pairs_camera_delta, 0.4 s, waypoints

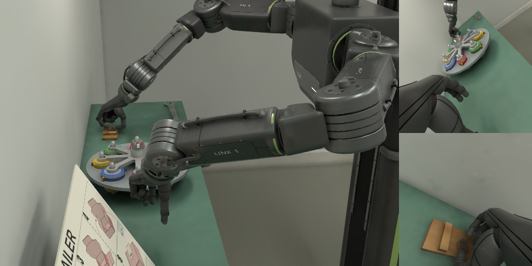R -266 -12 1620, 0 92 39, -96 -11 25, 15, tips 14 20 91, 14 59 91, 5 37 62, -9 34 55, -18 33 50. L -84 148 1032, 0 92 39, 46 35 -82, 62, tips 13 -2 105, 20 -77 106, 5 -77 105, -9 -34 55, -18 -33 50. Base. Camera 1419, 1 -92 -39

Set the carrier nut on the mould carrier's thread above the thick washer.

R: position x=+0 y=+7 z=+3 rotation rx=+0.0 ry=-0.1 rz=+0.2 grip=-7 thumb thumb_x=+1 thumb_y=+5 thumb_z=-1 index index_x=+0 index_y=-5 index_z=+0 middle middle_x=+0 middle_y=+0 middle_z=+1 little little_x=+0 little_y=+0 little_z=+0 | L: position x=+0 y=+0 z=+0 rotation rx=+0.1 ry=+0.0 rz=+0.0 grip=+1 thumb thumb_x=+0 thumb_y=+0 thumb_z=+0 index index_x=+0 index_y=+0 index_z=+0 middle middle_x=+0 middle_y=+0 middle_z=+0 ring ring_x=+0 ring_y=+0 ring_z=-2 little little_x=+0 little_y=+0 little_z=-1 | base forward=+0 left=+0 turn_left=+0.0
